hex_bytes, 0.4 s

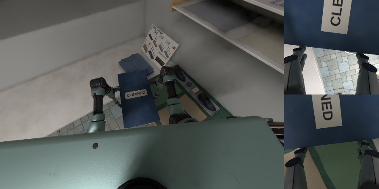R 93 694 384, -29 96 -6, -14 2 99, 126, tips 0 -74 146, 12 74 147, -12 74 147. L -190 695 323, 29 96 6, 28 -3 -96, 126, tips 0 75 146, 12 -74 147, -12 -74 147. Base. Head -6 63. Camera 835, 0 89 45, 100 0 0

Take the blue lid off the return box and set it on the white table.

80080080080080080000080080380F8008008008008008008008008008008008000008007F07FE80080080080080080084E8B08A1800800
